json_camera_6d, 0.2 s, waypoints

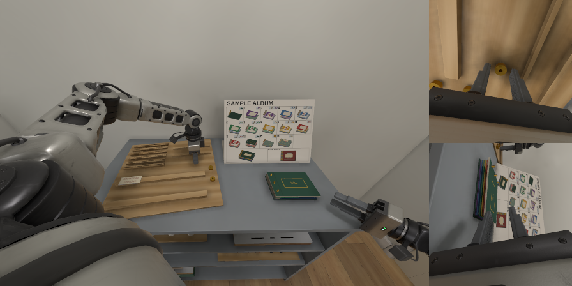R 403 186 469, -70 -32 64, -19 -78 -60, 30. L -90 73 683, -1 80 60, -14 -60 79, 36. Base. Camera 503, 0 -80 -60
{"right": {"position": [0.403, 0.186, 0.469], "rotation": [-0.691, 0.538, -0.482, -0.188, -0.778, -0.599], "gripper": 0.030}, "left": {"position": [-0.090, 0.073, 0.683], "rotation": [-0.991, 0.077, -0.112, -0.136, -0.596, 0.792], "gripper": 0.036}, "base": [0.000, 0.000, 0.000]}

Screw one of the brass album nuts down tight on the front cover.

{"right": {"position": [0.403, 0.186, 0.469], "rotation": [-0.693, 0.537, -0.481, -0.187, -0.778, -0.599], "gripper": 0.030}, "left": {"position": [-0.090, 0.079, 0.687], "rotation": [-0.991, 0.077, -0.112, -0.136, -0.597, 0.791], "gripper": 0.036}, "base": [0.000, 0.000, 0.000]}
